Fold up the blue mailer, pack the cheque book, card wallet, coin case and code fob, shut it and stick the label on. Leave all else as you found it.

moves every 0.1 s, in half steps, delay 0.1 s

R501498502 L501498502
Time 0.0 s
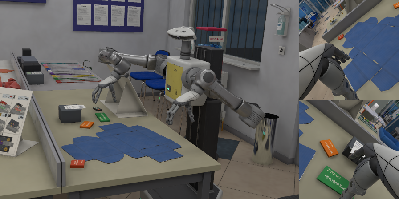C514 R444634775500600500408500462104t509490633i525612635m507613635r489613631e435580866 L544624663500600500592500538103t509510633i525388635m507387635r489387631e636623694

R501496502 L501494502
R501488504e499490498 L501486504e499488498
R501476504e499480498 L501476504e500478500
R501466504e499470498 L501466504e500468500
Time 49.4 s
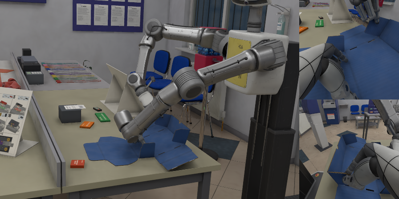C514 R523632705559581505509500400000t516537634i519550634m507548568r489547560e512529779 L503658669557581516531497405070t509509632i516393635m507453580r489457571e544568608

R442484483503500489500t503519493i503487494e491540480 L509504501486502490500t500500501
R440488484501500489500 L509504501484502488500t499503500
R440492484501500491500e490542463 L509502501481502487500t499504500e495514535
R441498481500500494500e492548461 L509502503479502486500e496518539
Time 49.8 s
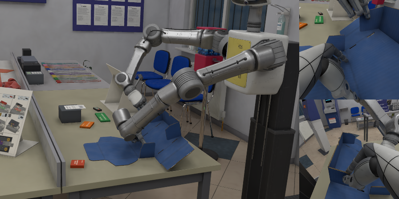C514 R510628701567574507510500401000t516538634i519551634m507548568r489547560e510537774 L503657669561579512532490406068t509508633i517394636m507453580r489457571e543568611

R442506483500500494500 L509502501479502486500e497518543
R445510484500500494500 L509504501481502485500
R451514486 L511504501484502488500
R460516488
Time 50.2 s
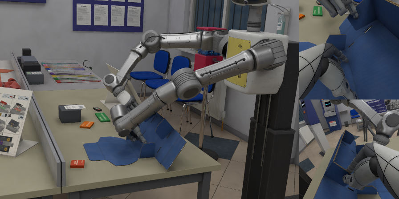C514 R499627698571570507510499401000t517539633i518552635m507548568r489547560e508545766 L502655670567574505531479407070t509510633i517395636m507453580r489457571e542570617

R467518490t502516495i503483493
R470522491
R472524490 Li498504500
R479522492 Li498503500
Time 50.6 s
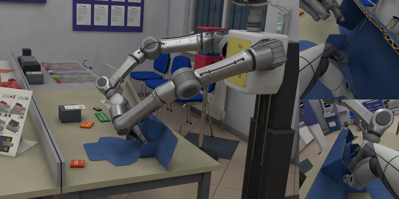C514 R489631695572569507510499400000t517540633i519553635m507548568r489547560e508553757 L503655670569573503530475408068t509510633i517398637m507453580r489457571e542570618

R486516496
Li497503501
R501506504500500500500 Li497504501
hold
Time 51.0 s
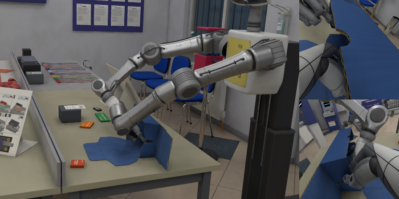C514 R485634694572569507510500401000t517539634i519553635m507548568r489547560e509559752 L502655670569572503530475408068t509510633i517398637m507453580r489457571e542570618

Li498502500
Li498501499
Li498499499
Li497499499
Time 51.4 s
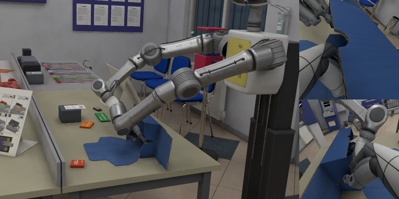C514 R485634694572569507510500401000t517539634i519553635m507548568r489547560e509559752 L503655670569572503530475408068t509510633i517398637m507453580r489457571e542570618

Li497499499
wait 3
Li498500500
Li498501500
Li498502501
hold
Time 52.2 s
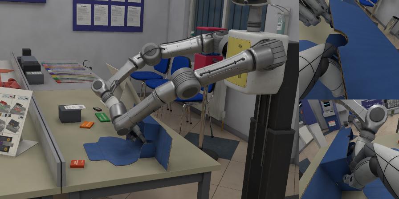C514 R485634694572569507510500401000t517539634i519553635m507548568r489547560e509559752 L503655670569572502530475408069t509510633i517397636m507453580r489457571e542570618

Li498503501
Li498502500
Li498501500
Li498500499
hold
Li497499499
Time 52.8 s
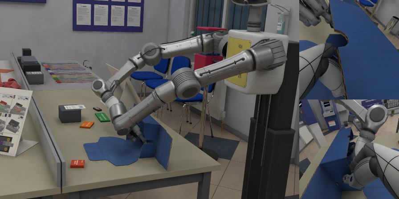C514 R485634694572569507510500401000t517539634i519553635m507548568r489547560e509559752 L503655670569572502530475408068t509510633i517398637m507453580r489457571e542570618

hold
hold
hold
Li498500500
Li498501500
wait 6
Li498501500
hold
Li498502500
hold
hold
hold
hold
hold
Li498503500
hold
Li498503501
hold
Li498504501
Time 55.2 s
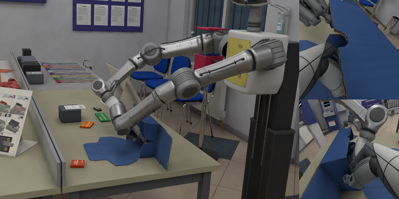C514 R485634694572569507510500401000t517539634i519553635m507548568r489547560e509559752 L503655670569572502530475408068t509510633i517398636m507453580r489457571e542570618

hold
Li498502500
hold
Li497501500
Li497500499
Li497499499
hold
Li497499499
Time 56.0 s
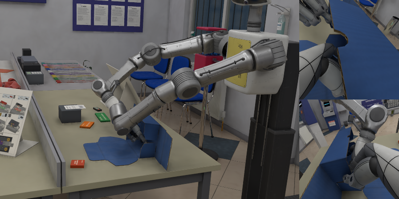C514 R485634694572569507510500401000t517539634i519553635m507548568r489547560e509559752 L503655670569572502530475408068t509510633i517398637m507453580r489457571e542570618

hold
Rt504515495i502482492
Rt504515495 Li498500500
Rt504515495
Rt504515495 Li498501500
Rt504515495 Li498501500
Rt504515495 Li498502500
Rt504515495
Rt504515495
Rt504515495 Li498502501
Rt505515495 Li498503501
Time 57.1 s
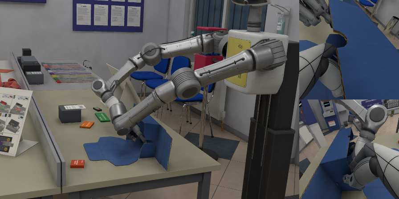C514 R485634694572569507510500401000t517540634i519553635m507548568r489547560e509559752 L503655670569572502530475408069t509510633i517398636m507453580r489457571e542570618

Rt505515495
Rt505515495
Rt505515495 Li498501500
Rt505515495 Li497500499
Rt505515495 Li497499499
Rt505515495 Li497498499
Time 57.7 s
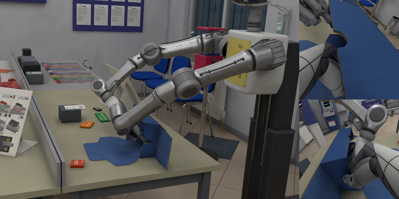C514 R485634694572569507510500401000t517540634i519553635m507548568r489547560e509559752 L503655670569572502530475408068t509510633i517398637m507453580r489457571e542570618

Rt505515495
Rt505515495
Rt505515495
Rt505515495
Rt505515495 Li497498499
Rt505515495
Rt505515495
Rt505515495
Rt505515495
Rt505515495
Rt505515495
R503504501t506515495 L508506498
R499504498t506515495 L500498494495500497500
R495504497t506515495 L489488491496498499500
